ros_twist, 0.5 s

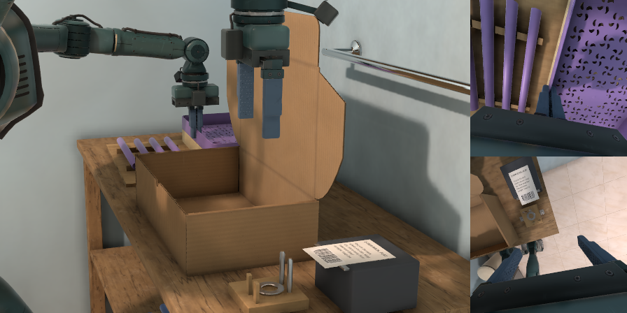R 436 -377 297, 0 0 -100, 0 -100 0, 110. L 528 525 70, 1 0 -100, 100 5 1, 2. Base. Camera 185 -1273 493, 23 94 -26, 97 -24 0

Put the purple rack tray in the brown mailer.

right_twist: {linear: {x: 0.000, y: 0.000, z: 0.000}, angular: {x: 0.00, y: 0.00, z: 0.00}}
right_gripper: {position: 0.110}
left_twist: {linear: {x: -0.044, y: -0.005, z: 0.074}, angular: {x: 0.00, y: 0.00, z: 0.02}}
left_gripper: {position: 0.000}
cmd_vel: {linear: {x: 0.000, y: 0.000}, angular: {z: 0.000}}
